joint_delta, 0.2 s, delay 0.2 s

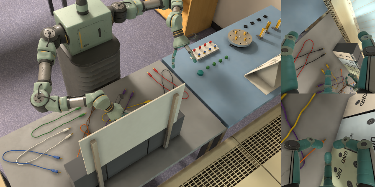R joints 74 37 -78 101 93 -71 87, 572 -67 945, 32 47 -82, 95 -14 29, 27, tips 0 -21 133, 18 11 132, -19 11 133. L joints 83 82 -70 127 87 -75 -115, 509 381 1099, 73 -9 -67, 67 -6 74, 142, tips 0 82 147, 71 -41 147, -71 -41 147. Torso joints 380. Base. Camera 1300 -538 2317, -49 37 -79, 57 82 3

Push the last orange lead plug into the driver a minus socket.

R439487498459442550452499t500501499i499500500m501500500 B500500500
